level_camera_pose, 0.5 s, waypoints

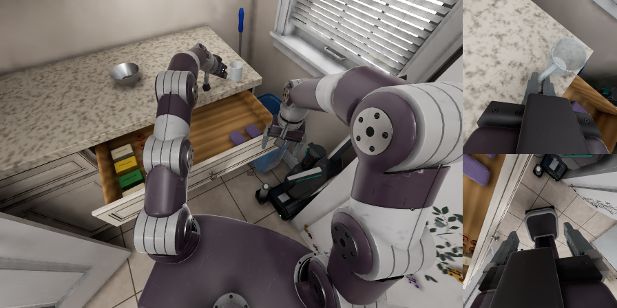R 163 522 370, 0 100 0, 96 0 -28, 94. L -39 524 782, 35 72 60, 87 -1 -49, 12. Camera 737, 0 83 55, 100 0 0
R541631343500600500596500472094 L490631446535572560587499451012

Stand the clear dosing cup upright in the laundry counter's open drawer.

L490631445534572560587499451006
